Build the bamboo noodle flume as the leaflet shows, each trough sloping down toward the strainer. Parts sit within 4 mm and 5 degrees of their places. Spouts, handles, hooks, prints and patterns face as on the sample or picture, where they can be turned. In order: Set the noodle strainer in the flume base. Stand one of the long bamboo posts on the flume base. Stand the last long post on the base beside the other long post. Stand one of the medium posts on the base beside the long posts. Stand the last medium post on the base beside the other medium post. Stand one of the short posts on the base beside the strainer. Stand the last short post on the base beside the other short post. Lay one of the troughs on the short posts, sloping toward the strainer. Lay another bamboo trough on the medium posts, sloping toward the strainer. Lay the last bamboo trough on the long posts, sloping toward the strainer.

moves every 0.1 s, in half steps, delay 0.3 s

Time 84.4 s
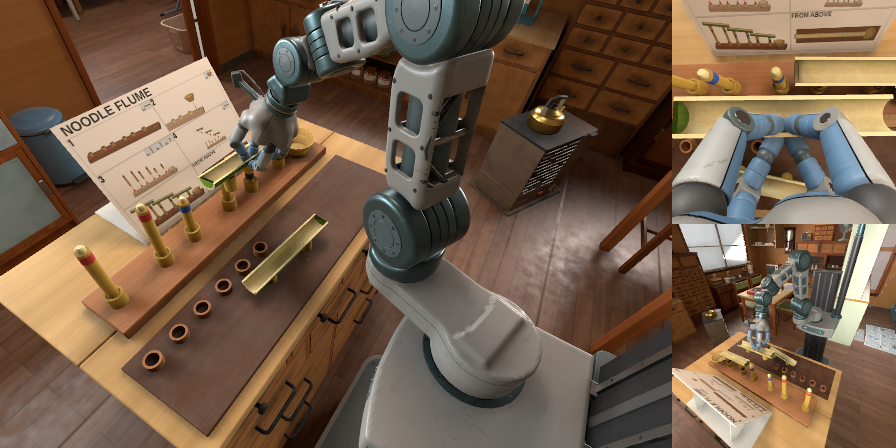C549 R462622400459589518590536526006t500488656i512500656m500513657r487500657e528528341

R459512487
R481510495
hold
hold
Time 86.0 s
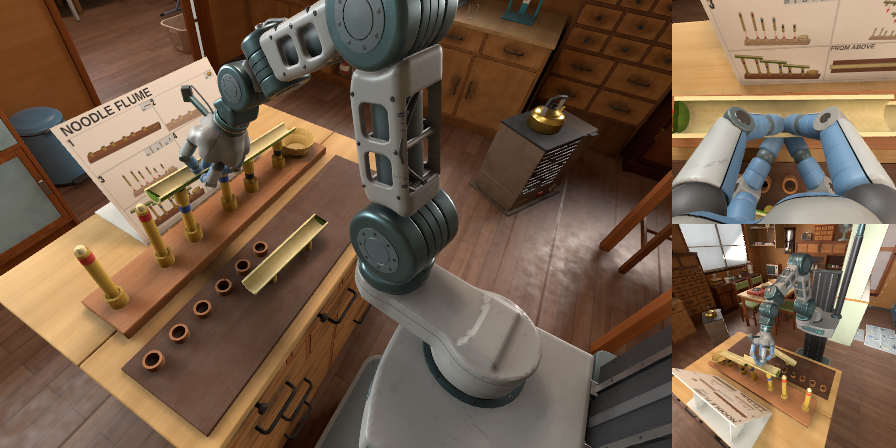C549 R441628394453586520587542525006t500488656i512500656m500513657r487500657e516530342

hold
Ri471501480m499470479r530501479
Rt500514492i478501486m499476485r524501485
R501506502t500505498i492500496m500491496r508500496
R501502502t500499500i501500500m500501500r499500500
Rt500497500i503500500m500503500r497500500
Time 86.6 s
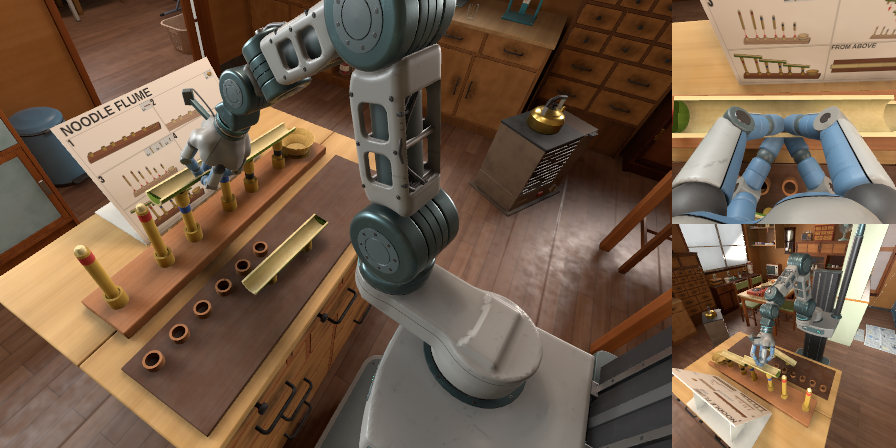C549 R441629394452586520587542526006t500488656i512500656m500513657r487500657e515530343

R498500501t500495500i505500500m500505500r495500500
Rt500486500i514500500m500513500r486500500
Rt500485500i515500500m500514499r485500500
R502498499t500491500i509500500m500509500r492500500
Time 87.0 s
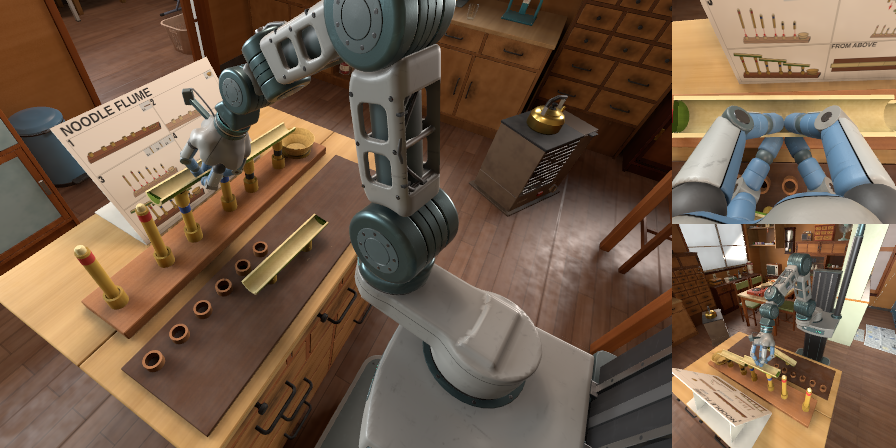C549 R441629394453586520587542525010t500486657i514500657m500515657r485500657e515530343

R502494499t500498500m500503500r498500500
R506476495
R511458491502496499500m500499500
R520458489505482493500
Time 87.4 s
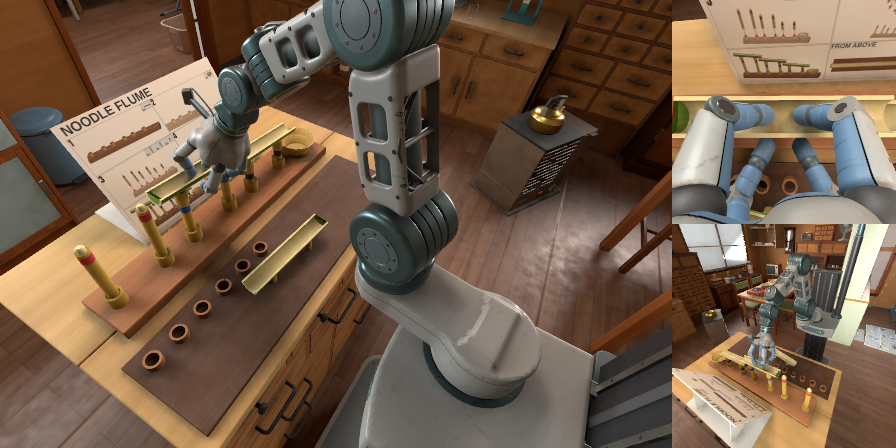C549 R441628394453586520587542525038t500471657i528500657m500528657r471500657e515530343

R522470489510466484500
R524494491512452477500
R522512489515442474500
R522520489517438473500
